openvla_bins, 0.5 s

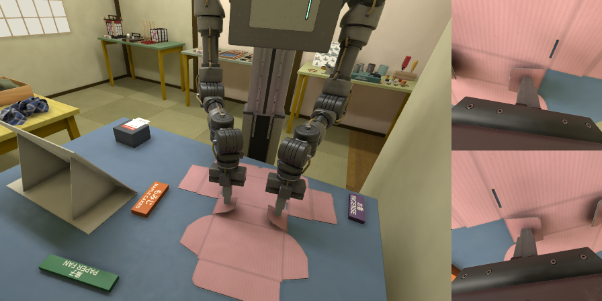R 5 164 750, -2 92 39, 97 11 -22, 0. L 169 195 723, -12 91 39, 97 20 -16, 0. Base. Camera 586, 6 -83 -55

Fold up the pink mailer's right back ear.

129 136 133 128 128 128 0 156 115 110 139 131 125 0 128 128 128
